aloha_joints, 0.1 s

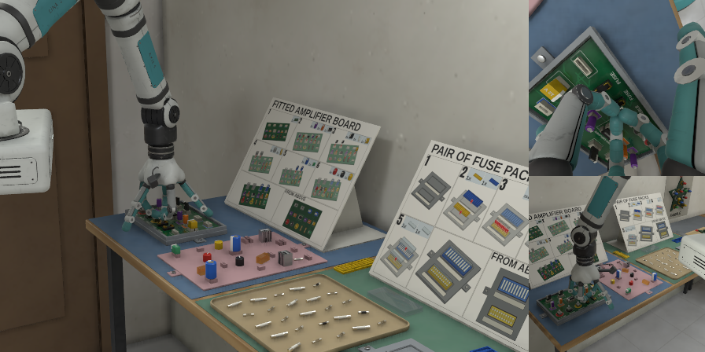R joints -51 54 98 1 28 -59, 395 416 26, -1 0 -100, -32 95 0, 4, tips 0 -8 132, 104 -34 136, 6 8 133, -7 9 133, -105 -34 136. Torso joints 761. Base. Camera 214 -1444 650, 21 94 -27, 98 -22 0
[-0.889, 0.942, 1.711, 0.013, 0.491, -1.023, 0.02, 0.000, -0.008, 0.132, 0.104, -0.034, 0.136, 0.006, 0.008, 0.133, -0.007, 0.009, 0.133, -0.105, -0.034, 0.136, 0.761, 0.000, 0.000, 0.000]

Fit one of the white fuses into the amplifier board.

[-0.889, 0.946, 1.709, 0.013, 0.489, -1.023, 0.01, 0.000, -0.007, 0.131, 0.103, -0.034, 0.137, 0.006, 0.007, 0.132, -0.006, 0.008, 0.132, -0.108, -0.035, 0.134, 0.761, 0.000, 0.000, 0.000]
